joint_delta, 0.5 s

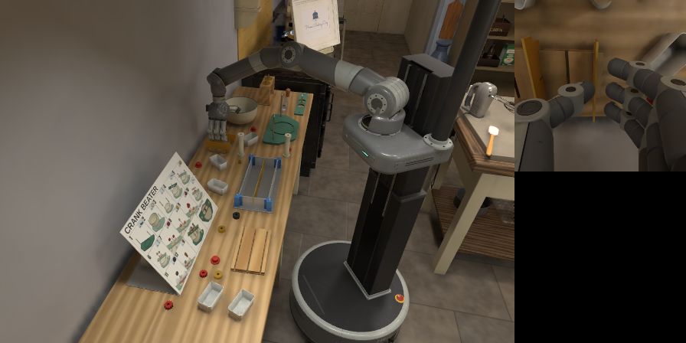R joints 63 77 23 47 -40 72 -125, 510 -571 101, 4 9 -100, 51 85 9, 12, tips 0 -19 175, 30 17 178, 0 17 178, -30 17 178. Torso joints 930. Base. Camera 847 911 1036, -27 -75 -61, -94 33 1

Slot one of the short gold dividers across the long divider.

R500511501500504476507501t500500500i500499500m500499500r500500500
